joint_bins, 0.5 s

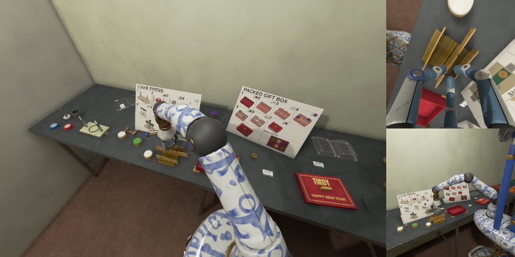R joints -50 49 1 70 -1 61 48, 425 448 88, 0 0 -100, 100 5 0, 17, tips 0 -17 146, 14 8 146, -14 8 146. Torso joints 508. Base. Camera 16 177 732, 65 21 -73, 31 -95 0

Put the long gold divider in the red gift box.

127 135 128 123 128 125 130 32 128 128 128 128 128 128 128 128 128 128 128 128 128
